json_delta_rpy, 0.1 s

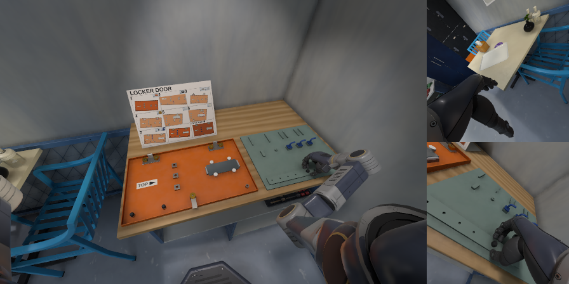R 436 -529 33, 0 0 -100, 100 6 0, 24, tips 15 27 125, 24 66 125, 6 67 125, -10 40 66, -21 39 60. L 110 604 223, 0 0 -100, -43 -90 0, 96, tips 15 12 123, 21 -106 124, 4 -106 125, -13 -107 122, -28 -104 102. Base. Camera 111 -15 667, 67 -13 -73, -19 -98 0

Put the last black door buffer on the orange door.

{"right": {"grip": 0.26}}
